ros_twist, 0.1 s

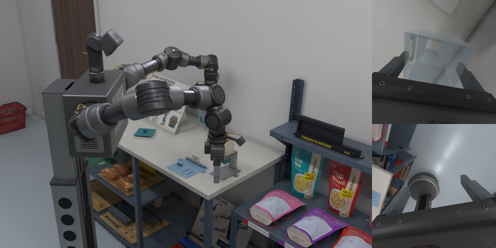R 550 -313 1105, 0 0 -100, 0 -100 0, 110. L 526 654 975, 0 0 -100, 48 87 0, 104. Base. Camera 516 -1604 1854, -5 92 -40, 100 6 0

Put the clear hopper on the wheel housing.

right_twist: {linear: {x: 0.000, y: 0.000, z: 0.000}, angular: {x: 0.00, y: 0.00, z: 0.00}}
right_gripper: {position: 0.110}
left_twist: {linear: {x: 0.028, y: -0.155, z: 0.119}, angular: {x: 0.00, y: 0.00, z: -0.13}}
left_gripper: {position: 0.094}
cmd_vel: {linear: {x: 0.000, y: 0.000}, angular: {z: 0.00}}
